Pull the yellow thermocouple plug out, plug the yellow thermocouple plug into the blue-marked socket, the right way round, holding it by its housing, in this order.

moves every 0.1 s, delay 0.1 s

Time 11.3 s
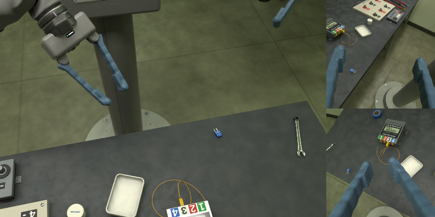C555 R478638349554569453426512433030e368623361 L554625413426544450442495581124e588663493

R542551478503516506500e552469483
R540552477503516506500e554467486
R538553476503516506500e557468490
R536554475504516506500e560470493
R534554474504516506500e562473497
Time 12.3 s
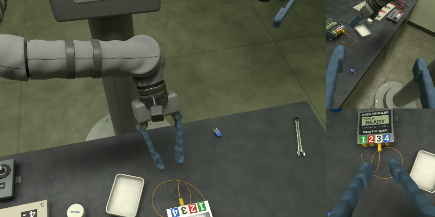C555 R506680329519581444404502471030e413605357 L554625413426544450442495581124e588663493

R508531480502509503500
R504518489
R502508495
R501503498500501500500
hold
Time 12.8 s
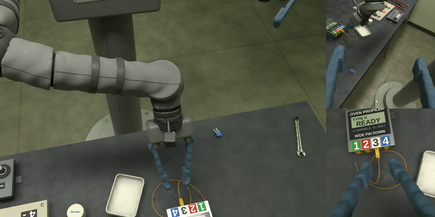C555 R508687324512582445402500479030e420609358 L554625413426544450442495581124e588664493

hold
R500502500
R503508495
R505517490
R507523486
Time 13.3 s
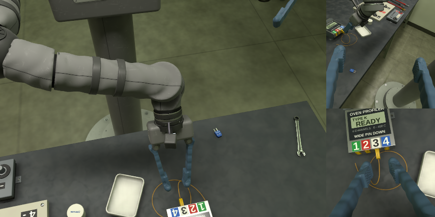C555 R508689323512582444402500479030e421610359 L554625413426544450442495581124e588664493

R507525485e510515503
R505522486e509510503
R504518488e508505503
R502512492e505503502
hold
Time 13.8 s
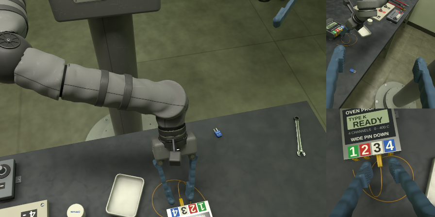C555 R510698318512582444402500479030e425615360 L554625413426544450442495581124e588664493

hold
R500501500500500500470
hold
hold
hold
hold
